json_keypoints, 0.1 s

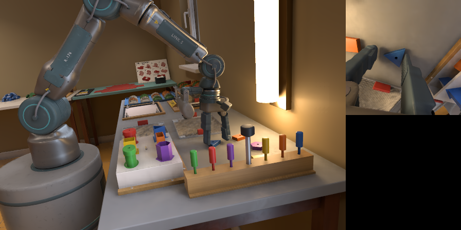R 531 -178 22, -12 0 -99, -99 -3 12, 60. Base. Camera 197 -886 336, 28 92 -26, 94 -32 -11
{"arm": {"points": [545.3, -177.6, 141.5, 570.7, -176.5, 17.6, 491.3, -178.7, 27.2]}, "base": [0.0, 0.0, 0.000]}

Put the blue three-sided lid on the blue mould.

{"arm": {"points": [546.8, -177.7, 133.7, 572.4, -176.7, 9.8, 493.0, -178.9, 19.2]}, "base": [0.0, -0.1, 0.000]}
